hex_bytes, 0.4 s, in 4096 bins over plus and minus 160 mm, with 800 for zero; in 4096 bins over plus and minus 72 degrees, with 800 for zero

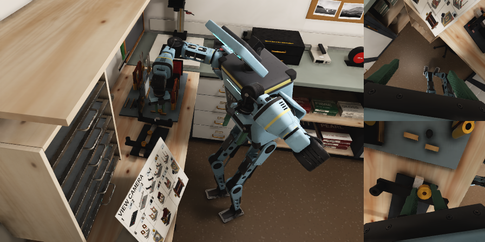R -95 1050 1224, 0 100 0, 95 0 32, 29. L 243 822 825, -24 97 -10, -37 0 93, 110. Base. Camera 1175, 2 68 73, 100 -3 0

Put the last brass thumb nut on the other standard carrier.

7D97D47E48008007CECB4800800800800800800000800800800
